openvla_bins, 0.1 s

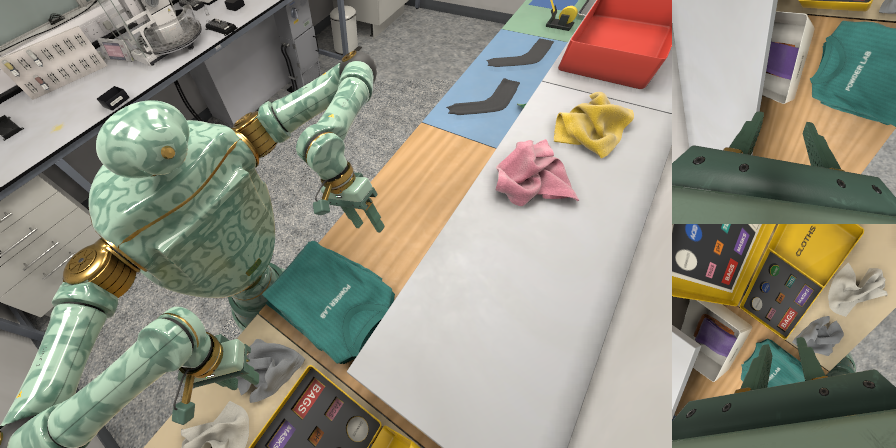R -181 305 646, 31 64 71, -94 30 14, 36. L 72 0 745, 49 69 54, -65 -13 75, 56. Base. Camera 1054, -12 -55 -82

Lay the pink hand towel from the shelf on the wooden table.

128 128 128 128 128 128 83 128 128 128 128 128 128 130 128 134 128
